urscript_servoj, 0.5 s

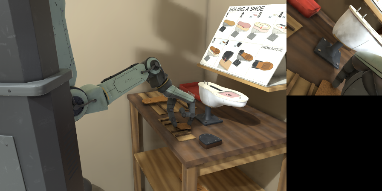R joints 36 -2 105 -28 -75 33, 400 -340 809, -13 -6 -99, 32 -95 2, 24, tips 19 26 149, 19 87 150, 8 52 90, -14 49 80. Torso joints 693. Camera -494 -342 1236, 93 16 -33, 16 -99 -3
servoj([0.6361, -0.0376, 1.8273, -0.4807, -1.3107, 0.5743])
rq_move(201)
set_thumb([0.019, 0.026, 0.149])
set_index([0.019, 0.087, 0.150])
set_middle([0.008, 0.052, 0.090])
set_ring([-0.014, 0.049, 0.080])
set_torso([0.693])

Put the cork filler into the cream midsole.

servoj([0.6362, -0.0374, 1.8254, -0.4810, -1.3094, 0.5746])
rq_move(222)
set_thumb([0.019, 0.034, 0.149])
set_index([0.020, 0.084, 0.150])
set_middle([0.008, 0.052, 0.089])
